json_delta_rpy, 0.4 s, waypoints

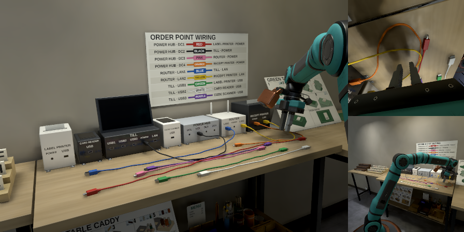R 780 -387 44, -4 27 -96, -99 -11 0, 19. Camera -97 413 330, 93 -32 -19, -34 -94 -5

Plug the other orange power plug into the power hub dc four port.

{"arm": {"position": {"x": -7.3, "y": 77.6, "z": 29.5}, "rotation": {"roll": 11.6, "pitch": 0.9, "yaw": -1.6}}}
